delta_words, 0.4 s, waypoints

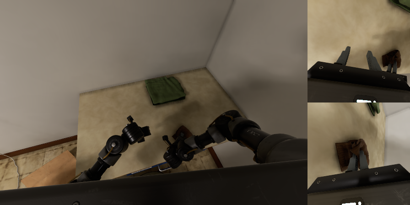R 177 786 290, 39 54 75, 37 -84 40, 8. L -62 718 277, 13 93 35, 95 -21 22, 51. Base. Head -5 55. Camera 1629, 0 82 57, 100 0 0

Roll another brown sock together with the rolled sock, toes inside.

R left 1 up 1 away 7 tipaway 0 open 18 L right 0 B500500500
